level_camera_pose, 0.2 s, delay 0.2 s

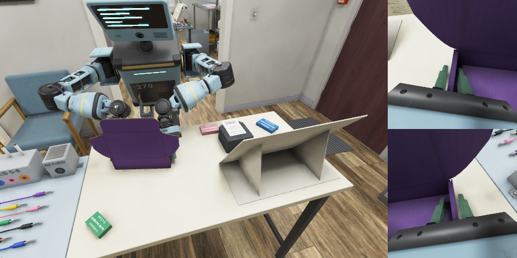R -332 585 545, -4 70 -72, -99 -9 -4, 29. L -111 585 551, 14 68 -72, -98 21 0, 22. Base. Camera 618, -2 62 78, 100 2 0
R417646386496570428401491496029 L472646388514568428402521500022 B500500500

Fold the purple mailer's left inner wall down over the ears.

R417648386496569428401490496029 L473652387518567428403525499029
